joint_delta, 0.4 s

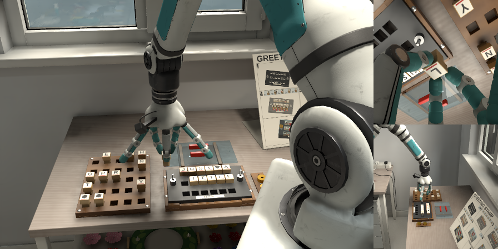R joints 39 38 107 1 35 22, 461 -319 845, 1 0 -100, 48 -88 0, 24, tips 0 -19 147, 107 -35 135, 12 16 147, -12 16 147, -106 -34 135. Torso joints 682. Base. Camera 100 367 1350, 35 -80 -48, -92 -40 -1

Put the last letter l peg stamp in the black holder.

R539505563496436464496t500502500i502499498m499499500r501499500l500500500 B500500500
